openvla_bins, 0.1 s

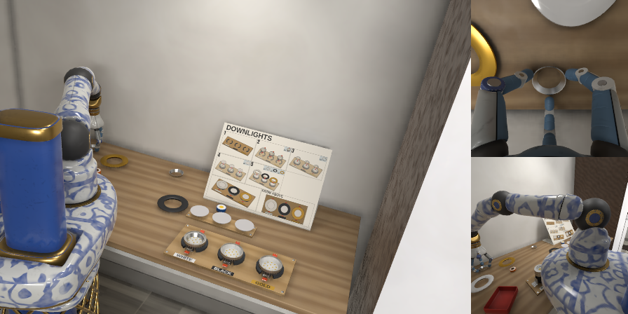R -621 -52 1871, -13 88 45, -65 -42 63, 60, tips 0 -38 147, 33 19 146, -33 19 147. Base. Camera 899, 13 -88 -45

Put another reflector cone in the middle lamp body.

128 128 128 128 128 128 102 128 130 128 126 127 128 130 127 128 128 128 128
